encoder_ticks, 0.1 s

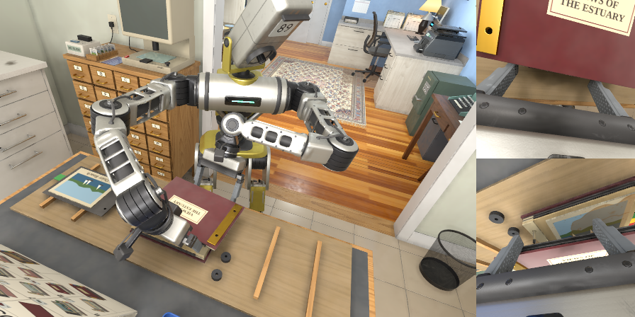R joints 96 27 -101 58 -59 99 -118, 506 -171 89, -36 22 -91, -52 -86 0, 110. L joints 85 7 -84 114 -117 91 74, 361 -84 90, 36 -22 -91, -52 -86 0, 110. Torso joints 374. Base. Camera 912 -96 626, -80 10 -59, 6 99 9
3143,2359,904,2707,1372,3171,705,110,3013,2133,1097,3348,721,3079,2886,110,374,0,0,2048

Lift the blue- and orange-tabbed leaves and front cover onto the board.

3136,2325,917,2689,1393,3145,787,110,3004,2261,1113,3396,744,3020,2742,110,374,0,0,2048
